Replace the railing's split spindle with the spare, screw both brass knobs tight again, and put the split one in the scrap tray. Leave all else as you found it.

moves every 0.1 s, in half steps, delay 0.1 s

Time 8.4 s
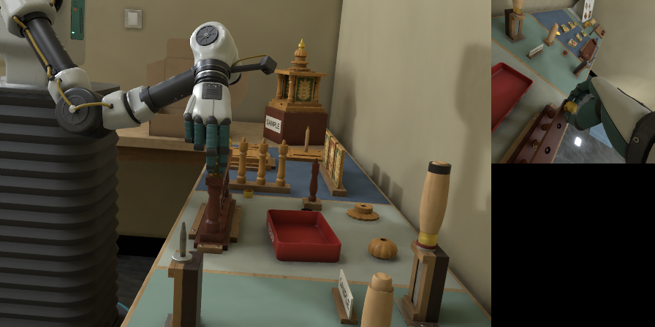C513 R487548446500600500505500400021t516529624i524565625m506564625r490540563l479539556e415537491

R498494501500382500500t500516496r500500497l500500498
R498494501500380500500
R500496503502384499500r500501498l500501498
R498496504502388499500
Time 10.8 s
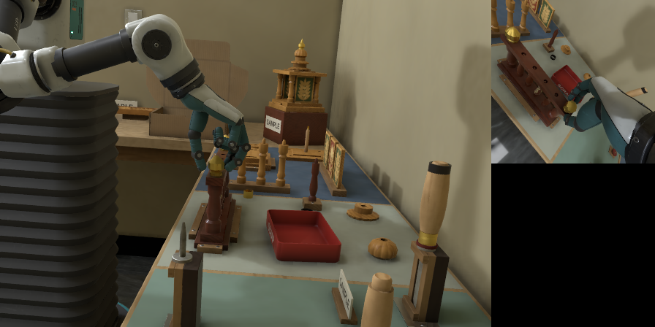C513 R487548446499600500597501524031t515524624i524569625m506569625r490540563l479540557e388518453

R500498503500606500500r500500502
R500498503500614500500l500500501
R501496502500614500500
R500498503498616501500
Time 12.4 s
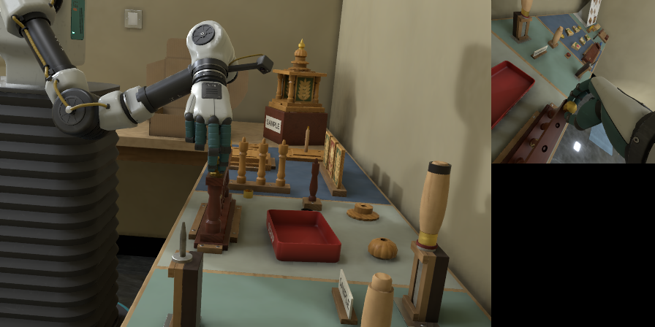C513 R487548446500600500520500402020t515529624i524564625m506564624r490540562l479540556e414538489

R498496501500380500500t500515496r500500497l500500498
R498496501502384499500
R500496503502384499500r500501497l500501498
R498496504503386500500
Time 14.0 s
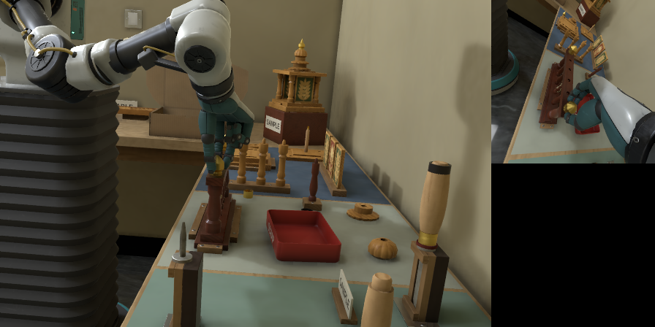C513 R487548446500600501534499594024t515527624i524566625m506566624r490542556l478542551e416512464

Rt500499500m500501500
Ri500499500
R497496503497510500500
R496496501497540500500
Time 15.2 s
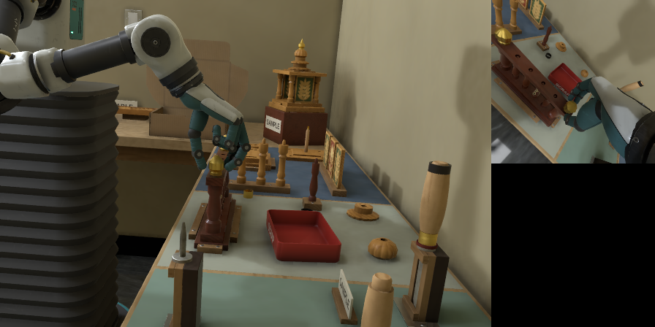C513 R487547446499600500599501515029t515525624i524568625m506569624r490541560l479540554e387519454

R500498503500606500500r500500502l500500502
R500498503499610498500r500500502l500500502
R500496503500612500500m500501500r500500502
R500498503500612503500r500500502l500500502
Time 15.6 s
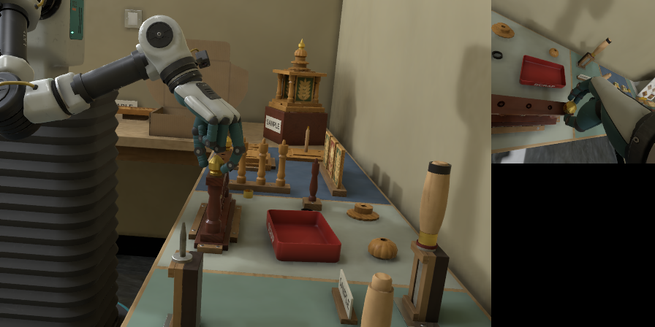C513 R487547446501600500585500447031t515524624i524569626m506569625r490541563l478539557e393533467

R500498503500612503500
R499498506500610503500t500505500i500494500m500495500r500499502
R498498504500598503500l501500501
R498498504500580503500i500495500m500495500
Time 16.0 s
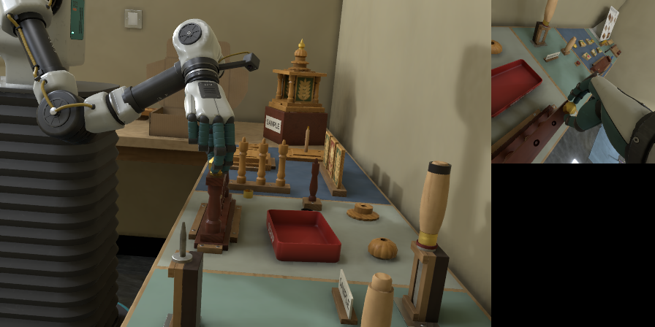C513 R487547446501600500523500403029t515525624i524568626m506569626r490541565l478539559e412538488

R497496503500552503500i499498499m500499499
R497496503500524503500t502509498i499496498m500497498r500500498l500500498
R497496503500500500500t503515496i499493498m500495498r500500497
R498496504500476500500t503516495i499492498m500494498r500500497l501500497
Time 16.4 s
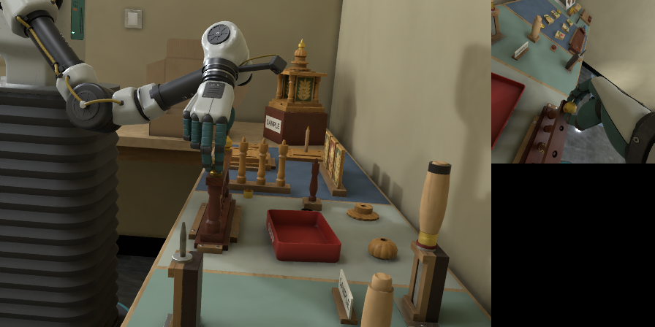C513 R487547446500600500484500401022t514527624i524564625m506565625r490540566l479539559e422533494

R498496501500442500500t503516496i498491498m500493498r500500497
R498496501500414500500i498490498r500500497l501501497
R498496501500392500500i499490497r500500497
R498496501500382500500t501517495r500500497l500500498
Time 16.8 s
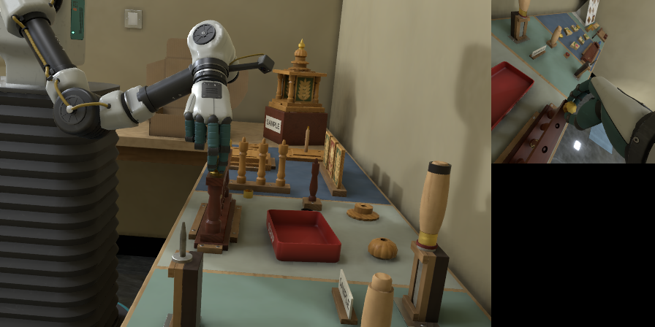C513 R487547446500600500518500402020t515528624i523564626m506563624r490540562l479539556e414537490

R500496503500380500500r500500497l500500498
R498496504500382500500
R498496504502384499500
R498496504503388500500r499501498l500501499
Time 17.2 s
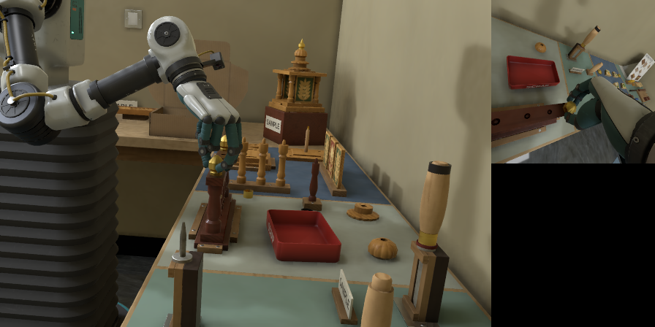C513 R487547446499600499584500446020t515528624i524564625m506563625r491540558l479540553e395534469

R498496504503394500500
R498496504503402500500
R500496503503406500500r500502499l500501499
R498496501502408499500
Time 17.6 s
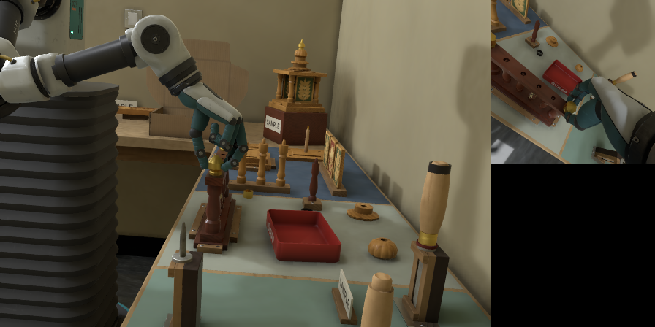C513 R487547446499600499600501509020t514529624i524564625m506563625r490541557l479541552e388519454

R498496501502406499500
R498496501500404500500
R498496501500404500500t501515496
R500496503500422500500t500507498i499496499m500497499
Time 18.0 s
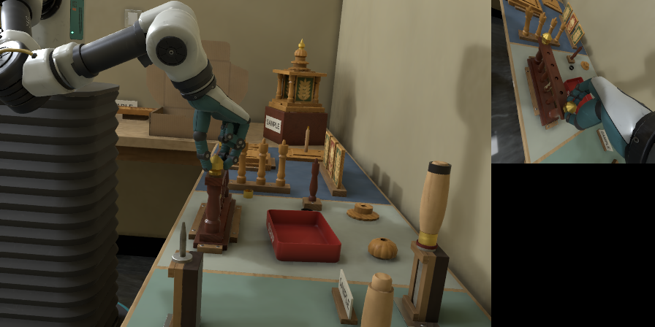C513 R487547446500600500568501573020t515529624i525564625m506563625r490543556l478542551e402517458

R497496503500450500500t500499500i500501500m500501500
R497496503t500498500i500502500m500503500
R496496501498504501500t499496500i500504500m500505500
R496496501498532501500i500504500
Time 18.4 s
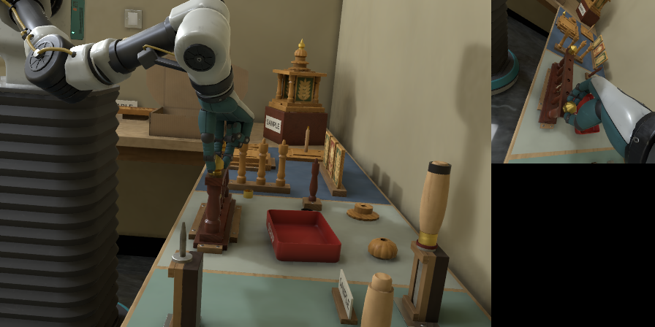C513 R487547446500600500535500594023t515527624i525566626m506565625r490543556l478542551e416513463

R497496500499560498500
R497498503499580498500t500499500m500502500r500498503l500499501
R497496503500592500500i499501500r500498506l501498505
R498496504502594499500r500499504l500499504
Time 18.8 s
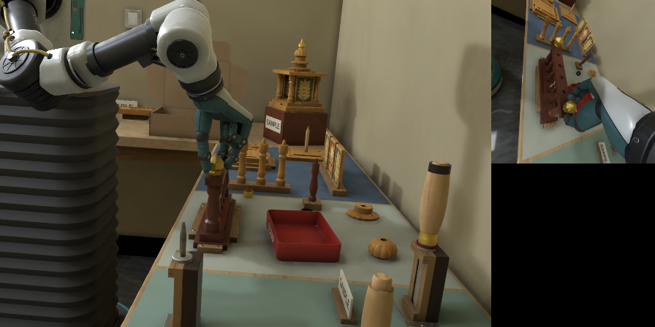C513 R487547445499600499566501575030t515524624i525570626m506569625r490542557l478541551e403516458

R499496506500594497500r500500502l500499502
R499496506499594498500r500500502l501498503
R499496506500596500500
R500498503502598499500r500500502
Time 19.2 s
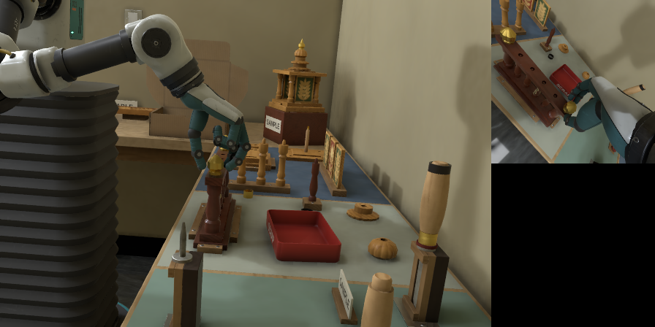C513 R487547446499600499598501520031t515524624i524570626m506570625r490541561l478539556e387519454

R500498503502604499500r500500502l500500501
R500498500500608500500m500500501r500500502
R501496502498612501500r500500502l500501501
R500498503500612503500r500500502
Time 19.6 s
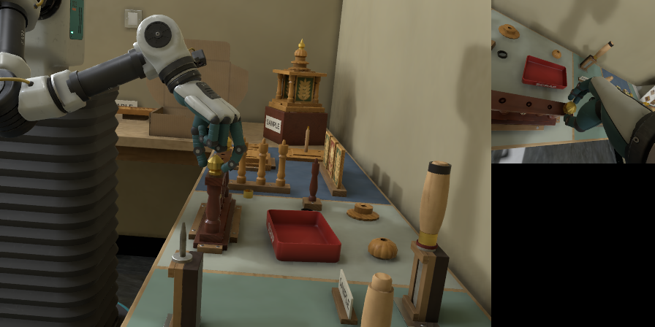C513 R487547446501600500587500451032t515524624i524570626m506570625r490541564l479538558e392532466

R499498506500612503500l500501501
R498498504500612503500t500502500i500497500m500497500
R498498504500606503500t500505500i500494500m500494500
R498498504500594503500m500494500
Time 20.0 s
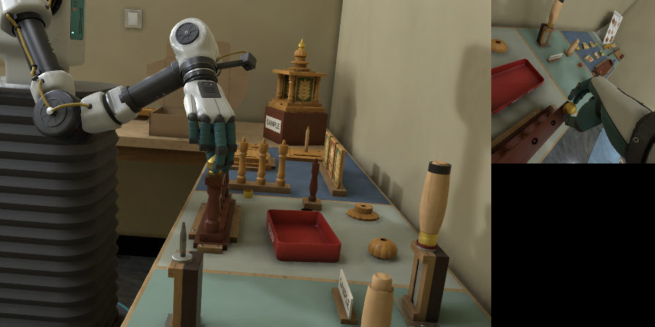C513 R487547446501600500528500404030t515524624i524570626m506569626r490541566l479539559e411538487

R498498504500564503500t501501500i500499500m500499500
R498496504500530503500t502505499i500499499m500499499r500500499l500500499
Rt502512497i499496498m500495497r500500497l501500497
Rt502513496i499495498
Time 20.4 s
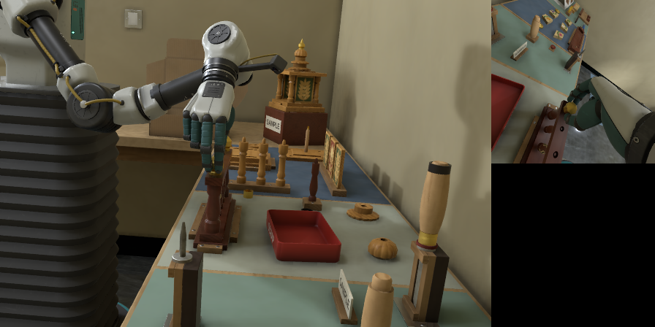C513 R487547446500600500482500402024t515526624i524565625m506565626r490541566l478539559e422533494

Rt501507498i500498499m500497498r500500497l501501497
R498496501500490500500t501509498i500497500m499496499r500500497
R498496501500462500500m499496498r500500497l500500498
R498496501502430499500t501510498i499496499m500495498r500500497l500500498
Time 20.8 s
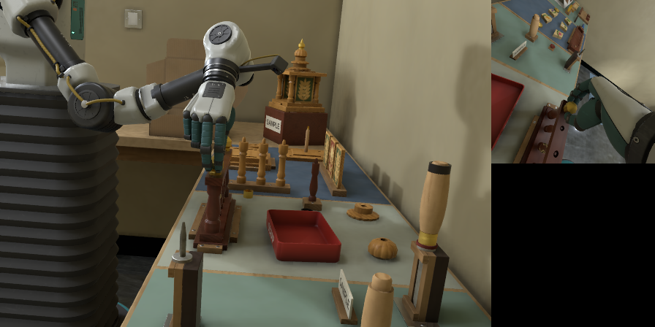C513 R487547446500600500484500401022t515528624i524564625m506565625r490541562l479540555e422533494

R498496501502406499500t500511497i499495498m500494498r500500497l500500498
R497496500500394500500i499495499l500501498
R498496501500390500500t500513497i500495499r500501498l500501498
R498496501500388500500t500516496i499494499m500494498
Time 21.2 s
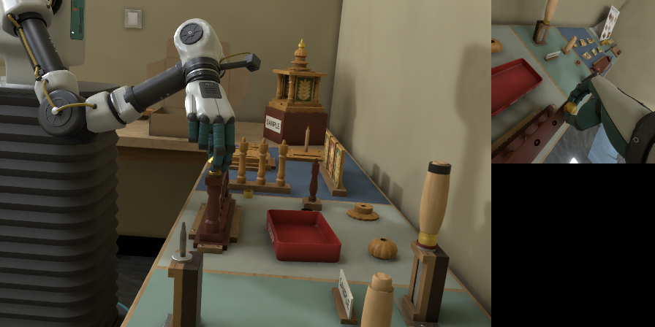C513 R487547446500600500532500405021t515527624i523563625m506564625r490540559l479540553e408538485

R498496501500386500500t500517495i499494498r499501498l500501499
R497496503502388499500
R497496503502394499500m500493498r499501499
R498496501502398499500t499516496i499493498r500502499
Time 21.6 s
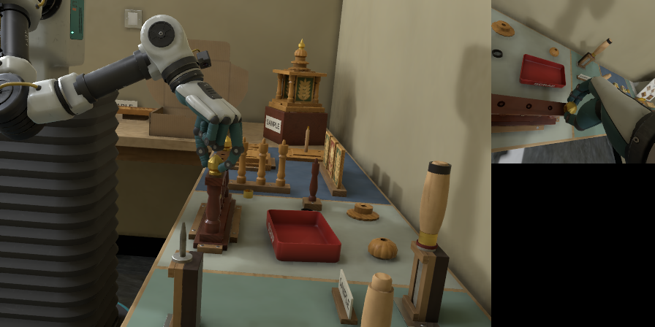C513 R487547446499600499594501465021t516528624i523564625m506564625r490542557l478542551e390529463

R498496501502402499500
R500496500503406500500
R500496500503408500500
R500496500500404500500
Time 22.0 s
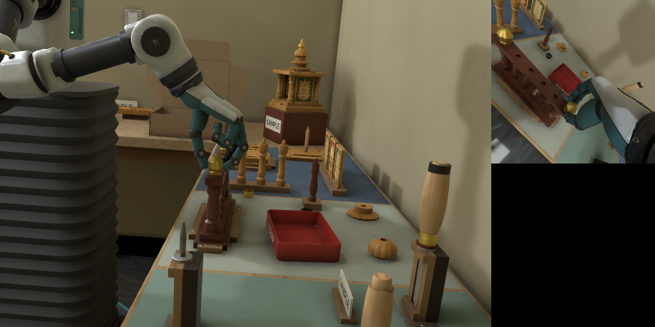C513 R487547446499600499595501531021t515529624i523564625m506564625r490543556l478542551e389518453

R500496500500404500500
R500496500500408500500
R500496503501422502500t499509498i499495499m500495498
R498496504501446502500t500501500i500499500m500499500
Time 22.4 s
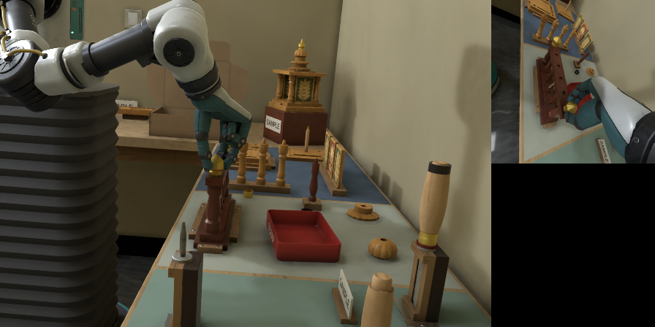C513 R487547446500600499557500582021t515529624i524564625m506565625r490543556l478542551e407516459

R498496504501474502500t500498500i500502500m500502500
R497498503500500500500t500497500i500504500m500504500
R497498503500524500500t499497500i500504500m500504500
R496496501498558501500i500502500
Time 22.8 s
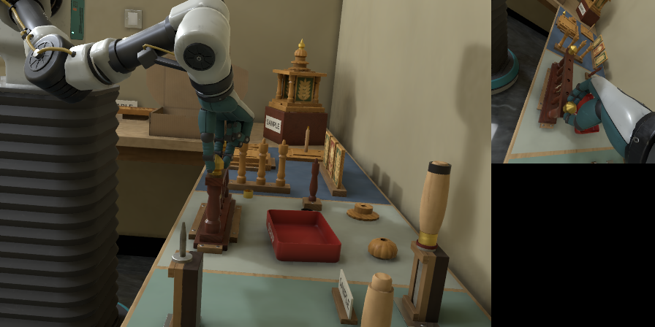C513 R487547446500600500537500593026t516526625i524566625m506567625r490543556l478542551e415513463

R496496501498582501500i500501500m500502500r500499502l500499501
R495496504500594500500i500501500r500500504l500499503
R497496505502596499500r500499504l500499503
R499496506502596499500r500497504l501499506
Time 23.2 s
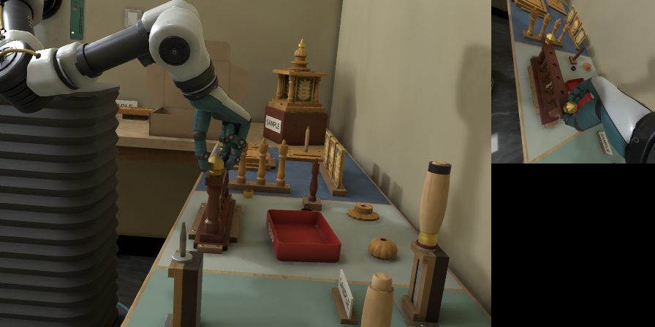C513 R487547445499600499576501564030t515524625i524569625m506570626r490543558l478541552e398517456

R501496504502594499500r500497504l501499505
R501496504500592497500r500498504
R500498503499600498500r500500502
R500498503500608500500r500500502l500500501
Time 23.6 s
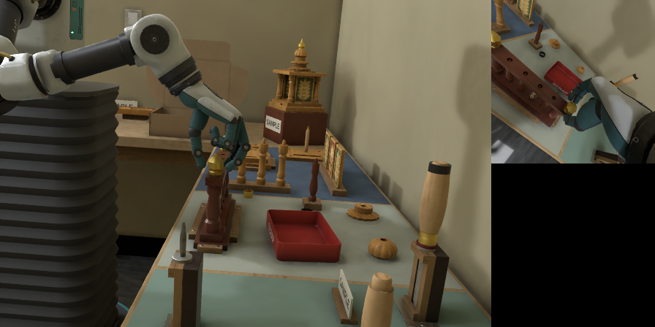C513 R487547446500600500600500505031t515524625i524569625m506570626r490539563l479540558e386520454

R501496502500614500500
R501496502500616500500r500501502
R500498503501618502500
R498500504500622503500t500502500i500499500m500498500
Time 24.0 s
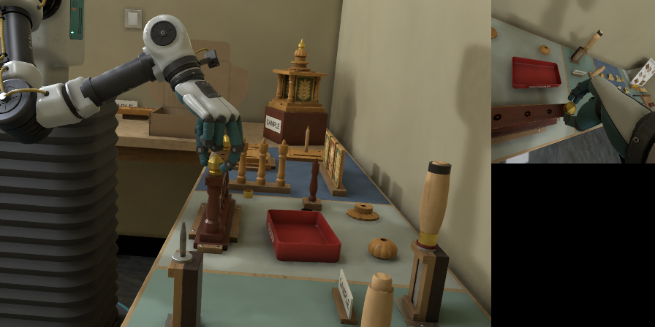C513 R487547445501600500575499434031t515524625i524569625m506570626r490540565l478540559e397535472

R498498504500616503500t500506500i500495500m500494500
R499498506500606503500
R498496504500580503500t500501500i500495500m500495500
R498496504500550503500t501505499i500499500m500498499r500500499
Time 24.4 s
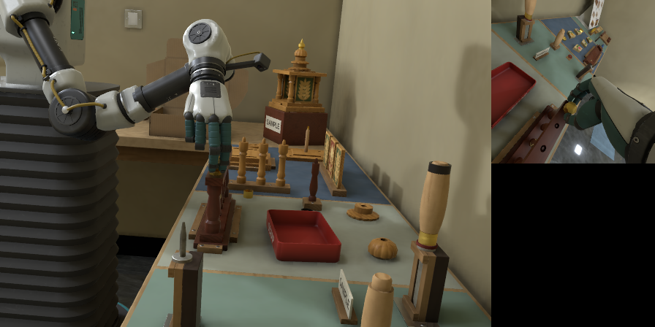C513 R487547446501600500506500400024t515527625i524566625m506566626r490540566l478540559e417536491

Rt502512497i499497499m500495498r500500497l501500498
R498496504501496502500t502518495i499494498m499493497
R497496503501466502500t502517495m499492497r500500497l501500497
R498496501500434500500t501512497r500500497
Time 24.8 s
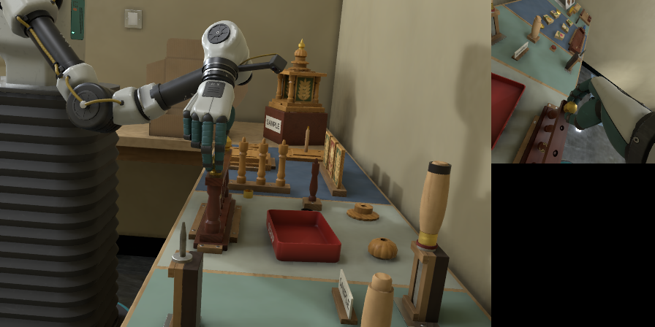C513 R487547446500600500486500401021t515529624i524565625m506565626r490540564l479540558e422534494

R497496500500406500500m500493497r500500497l500500498
R497496500500386500500r500500497l500500498
R498496501500380500500t501515496i499493498m500493497r500500497l500500498
R500496503499382498500t500517495i499492498m500493497l500501498
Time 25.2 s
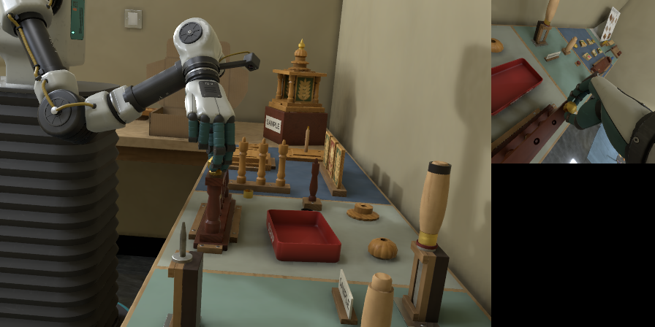C513 R487547446500600500533500406021t515529624i524564625m506564625r490540561l479540555e408538484

R500496503502386499500t500518495r500501497l500501498
R500496503502386499500l500501498
R500496503502388499500l500501498
R500496503502396499500m500492497r499501499
